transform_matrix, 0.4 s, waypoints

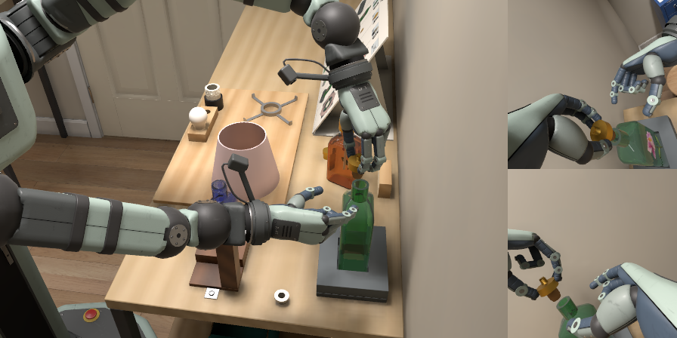R 643 191 988, 25 95 -20, 97 -26 0, 34, tips 12 7 104, 12 71 105, 5 37 62, -8 34 56. L 658 249 1031, 1 0 -100, -80 60 -1, 25, tips 13 -20 104, 21 -58 105, 5 -58 105, -9 -36 48. Base. Camera 829 -372 1545, -38 67 -64, 89 46 -5
right matrix: 0.055 0.967 0.250 0.643 0.194 -0.256 0.947 0.191 0.979 -0.004 -0.202 0.988; gripper: 0.034; thumb: 0.012 0.007 0.104; index: 0.012 0.071 0.105; middle: 0.005 0.037 0.062; ring: -0.008 0.034 0.056
left matrix: -0.598 -0.802 0.012 0.658 -0.802 0.598 -0.002 0.249 -0.005 -0.011 -1.000 1.031; gripper: 0.025; thumb: 0.013 -0.020 0.104; index: 0.021 -0.058 0.105; middle: 0.005 -0.058 0.105; ring: -0.009 -0.036 0.048
base: 0.000 0.000 0.000

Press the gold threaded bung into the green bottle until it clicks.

right matrix: 0.056 0.967 0.249 0.643 0.195 -0.255 0.947 0.191 0.979 -0.004 -0.203 0.987; gripper: 0.035; index: 0.013 0.072 0.105; middle: 0.005 0.037 0.063; ring: -0.009 0.034 0.056
left matrix: -0.598 -0.802 0.012 0.663 -0.802 0.598 -0.003 0.250 -0.005 -0.011 -1.000 1.023; gripper: 0.010; thumb: 0.014 -0.034 0.101; index: 0.020 -0.051 0.103; middle: 0.005 -0.051 0.103; ring: -0.008 -0.035 0.048
